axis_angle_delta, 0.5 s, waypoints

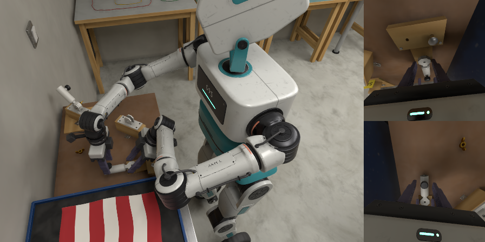R 525 -86 58, 0 0 -100, -30 -95 -1, 54. L 438 -76 29, 58 -8 -81, 13 99 -1, 50. Base. Camera 446 542 944, -24 -63 -74, -94 35 0

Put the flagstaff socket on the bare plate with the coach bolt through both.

right position: -0.5 0.0 -0.3; rotation: -0.32 -0.91 0.25 3.0; gripper: 5.4
left position: -0.6 0.1 1.1; rotation: 0.00 0.03 -1.00 2.2
base: 0.0 0.0 0.0
